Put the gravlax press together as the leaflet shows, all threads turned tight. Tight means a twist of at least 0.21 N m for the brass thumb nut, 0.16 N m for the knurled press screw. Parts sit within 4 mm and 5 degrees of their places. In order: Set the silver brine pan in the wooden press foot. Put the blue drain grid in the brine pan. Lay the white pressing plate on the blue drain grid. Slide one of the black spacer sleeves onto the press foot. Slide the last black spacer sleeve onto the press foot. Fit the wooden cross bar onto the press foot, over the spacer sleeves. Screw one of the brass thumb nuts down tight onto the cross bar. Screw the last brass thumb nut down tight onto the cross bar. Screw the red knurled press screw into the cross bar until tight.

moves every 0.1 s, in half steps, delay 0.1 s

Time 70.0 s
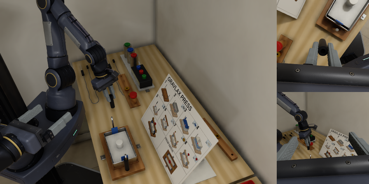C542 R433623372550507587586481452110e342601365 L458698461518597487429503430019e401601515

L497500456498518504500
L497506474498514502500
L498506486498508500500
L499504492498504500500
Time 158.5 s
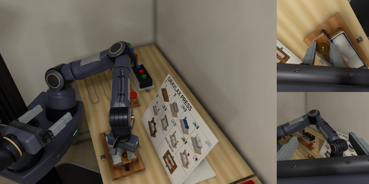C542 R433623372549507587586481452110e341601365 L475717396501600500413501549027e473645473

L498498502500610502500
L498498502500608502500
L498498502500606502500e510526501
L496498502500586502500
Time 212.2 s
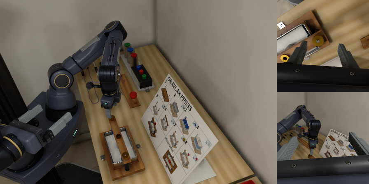C542 R433623372549507587586481452110e341601365 L458707450494599509521492598066e464646523

L501498510510430497500e483468496
L501500512510430497500e482468498
L503500512509432495500e482470498
L503500512509432495500e482472498
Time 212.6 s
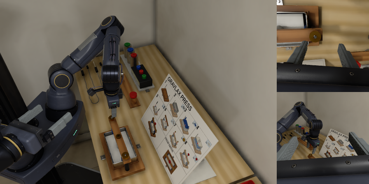C542 R433623372549507587586481452110e342601365 L459706452491599512470486594066e461639523

L504502514509432495500e480472498
L504502514509432493500e480472500
L504502518509430493500e478472500
L506502519509432491500e476474503
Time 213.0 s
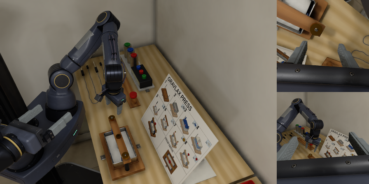C542 R433623372549507587586481452110e341601364 L460707455488598514428482567066e456633522

L508504521509432491500
L509504523507432491500
L509502527507430491500
L509502531507432491500
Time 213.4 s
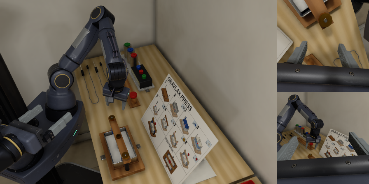C542 R433623372549507587586481452110e342601365 L462708459488598513405484528066e451627523

L514504535507434491500e465476510
L514502539507434489500e463478510
L517502544505430489500e457474511
L517500548503432490500e453472509
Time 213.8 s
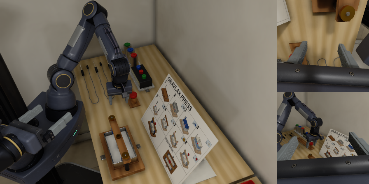C542 R433623372549507587586481452110e342601364 L465709466488598512403491478066e443621525

L522500556503432490500
L525500562503432490500
L528500569501434488500
L530500575499434488500
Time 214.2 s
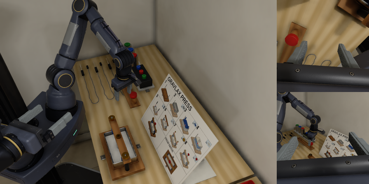C542 R433623372549507587586481452110e342601364 L471709479490599508431499428066e432615526

L531500577499438488500
L530500575497444490500
L527504565497452490500e476496505
L522508556497460492500
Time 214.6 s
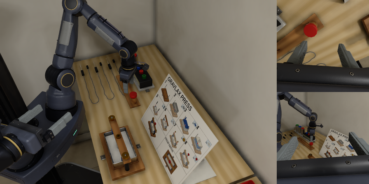C542 R433623372549507587586481452110e342601364 L478709495496600503468501405066e422610525

L514510537497470494500
L508510519497480494500
L503506508498488496500
L500504504
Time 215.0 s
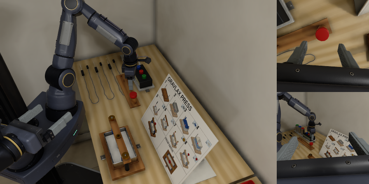C542 R433623372549507587586481452110e342601364 L481712502500600500488500401066e420610527

L498500502500498500500
L498500500
hold
hold
L498520500
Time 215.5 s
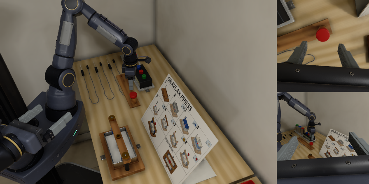C542 R433623372549507587586481452110e342601364 L481712502500600500490500401066e420610527

L498542500
L498556500
L498560500
L498556500500500498500
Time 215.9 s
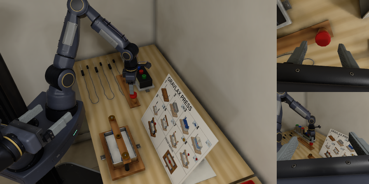C542 R433623372550507587586481452110e342601364 L481721503500600500489500401066e425614530

L498548500
L496536500
L498524500e515518512
L498512500
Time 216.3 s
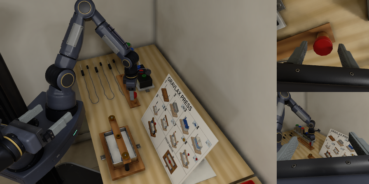C542 R433623372550507587586481452110e342601364 L481730502500600500489500401066e431620533

hold
hold
L498496500500500500460
L498498500500500500460
L498498500500500500460
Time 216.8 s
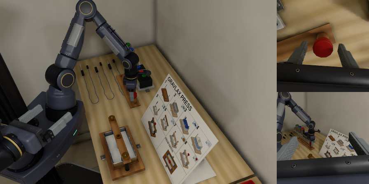C542 R433623372549507587586481452110e342601364 L481732502500600500489500401066e432621534

hold
L498498500500500500460
L498498500500500500460
hold
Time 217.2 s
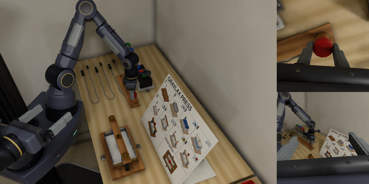C542 R433623372549507587586481452110e342601364 L481732502500600500489500401040e432621534

L498490500
L498480500
L498470500
L498464500
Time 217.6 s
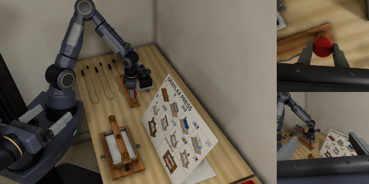C542 R433623372549507587586481452110e342601364 L481729502500600500489500401040e431620534

L500458500
L498458500
L498464500
L498470500
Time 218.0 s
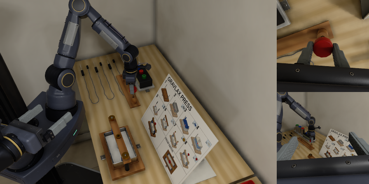C542 R433623372549507587586481452110e342601364 L481721502500600500489500401040e426615531

L498482500
hold
hold
L496488486500492500500
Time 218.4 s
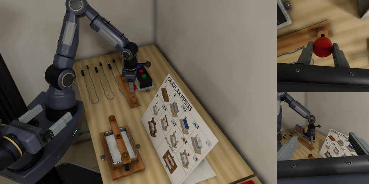C542 R433623372549507587586481452110e342601364 L481718502500600500489500401040e424613529

L494478468500484502500
L492476445500476504500e509496489
L492480428500470502500e519502490
L490480413500464502500
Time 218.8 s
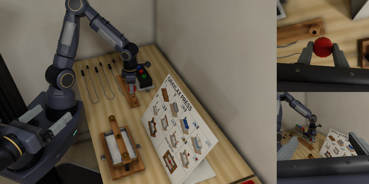C542 R433623372550507587586481452110e342601364 L480715496499600500500500400040e424612527

L487478403500458500500
L485476397500454498500
L485474401500454498500
L483472403500454498500
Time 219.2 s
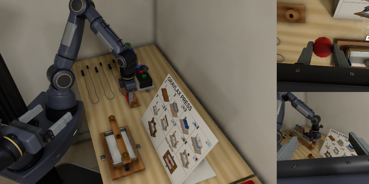C542 R433623372550507587586481452110e342601365 L478710473499600500533500406040e430612522

L483472403500454496500e535504470
L481472401500454496500
L479474402498456498500
L477476404498458498500
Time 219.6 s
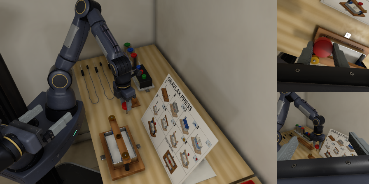C542 R433623372550507587586481452110e342601364 L474704452501600500562499422040e438612515

L475478406498460498500
L475484418500466500500e537510450
L478488426500472500500e535512452
L481494436500476500500e529510455
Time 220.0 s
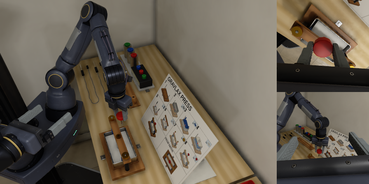C542 R433623372550507587586481452110e341601365 L469700433501600500581499441040e446613504

L484500447500480500500
L486506467498484502500
L492508481498488502500
L495508492
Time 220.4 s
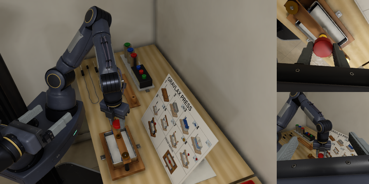C542 R433623372550507587586481452110e341601365 L467701423500600500588500453040e451615495

L498504496500496500500
L498502498
hold
hold
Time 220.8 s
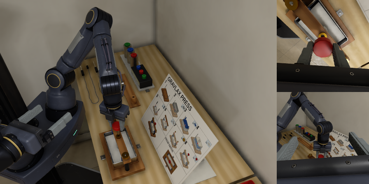C542 R433623372550507587586481452110e341601365 L466702422500600500590500456040e452615493

hold
L498500502
L498506500
L498510500
L496510502
L496508502
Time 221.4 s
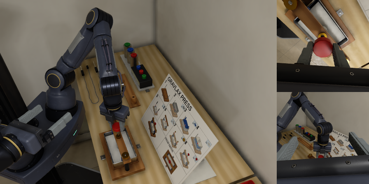C542 R433623372549507587586481452110e341601365 L466704421500600500590500456040e452616493

L498508502
L500510502
L498510502
L498508500
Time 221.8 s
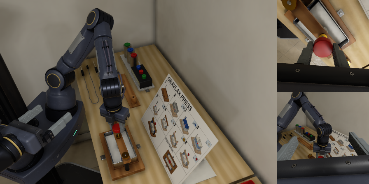C542 R433623372549507587586481452110e341601365 L466706422500600500590500456040e453616492

L498508500
L498510502
L498510502
L498508502
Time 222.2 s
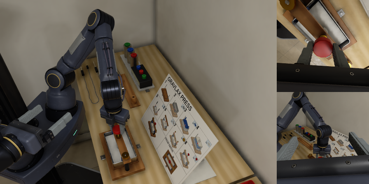C542 R433623372549507587586481452110e341601365 L466708422500600500590500456040e454617492

L498508502
L498508502
L498510502
L498510500
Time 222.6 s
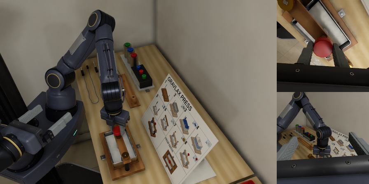C542 R433623372549507587586481452110e341601365 L466710422500600500590500456040e454618491

L500510500
L500508502
L498508502e508508501
L498506502
